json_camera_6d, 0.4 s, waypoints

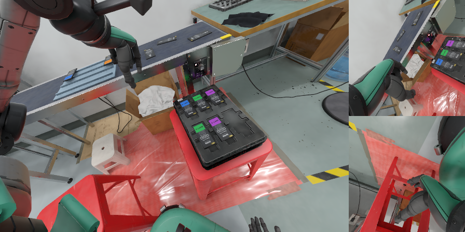R 345 404 429, 1 -86 51, 13 51 85, 96, tips 15 -12 123, 21 106 124, 4 106 125, -13 107 122, -28 104 102. L -110 -115 333, 6 60 80, -8 80 -59, 34, tips 15 -13 124, 15 -80 125, 6 -44 74, -10 -40 66, -21 -39 59. Base. Head 28 26. Camera 981, -24 -58 -78
{"right": {"position": [0.345, 0.404, 0.429], "rotation": [0.991, -0.057, -0.120, 0.132, 0.509, 0.850], "gripper": 0.096, "thumb": [0.015, -0.012, 0.123], "index": [0.021, 0.106, 0.124], "middle": [0.004, 0.106, 0.125], "ring": [-0.013, 0.107, 0.122], "little": [-0.028, 0.104, 0.102]}, "left": {"position": [-0.110, -0.115, 0.333], "rotation": [0.995, 0.029, -0.094, -0.079, 0.802, -0.592], "gripper": 0.034, "thumb": [0.015, -0.013, 0.124], "index": [0.015, -0.080, 0.125], "middle": [0.006, -0.044, 0.074], "ring": [-0.010, -0.040, 0.066], "little": [-0.021, -0.039, 0.059]}, "base": [0.000, 0.000, 0.000], "head": [0.489, 0.452]}

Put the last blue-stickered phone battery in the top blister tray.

{"right": {"position": [0.345, 0.405, 0.428], "rotation": [0.991, -0.057, -0.121, 0.132, 0.510, 0.850], "gripper": 0.096, "thumb": [0.015, -0.012, 0.123], "index": [0.021, 0.106, 0.124], "middle": [0.004, 0.106, 0.125], "ring": [-0.013, 0.107, 0.122], "little": [-0.028, 0.104, 0.102]}, "left": {"position": [-0.219, -0.139, 0.384], "rotation": [0.875, -0.472, 0.113, 0.431, 0.648, -0.628], "gripper": 0.034, "thumb": [0.016, -0.013, 0.124], "index": [0.016, -0.080, 0.125], "middle": [0.006, -0.044, 0.074], "ring": [-0.010, -0.040, 0.066], "little": [-0.021, -0.039, 0.059]}, "base": [-0.001, 0.000, -0.001], "head": [0.489, 0.452]}
